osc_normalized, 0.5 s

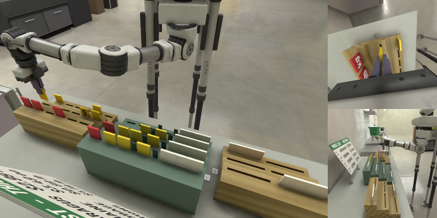R 449 -593 149, 0 0 -100, -95 31 0, 5. Base. Camera 1110 -39 623, -77 -3 -64, -5 100 1

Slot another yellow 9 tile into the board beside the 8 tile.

[0.172, 0.521, 0.272, 0.000, 0.000, 0.000, 1.00, 0.000, 0.000, 0.000]
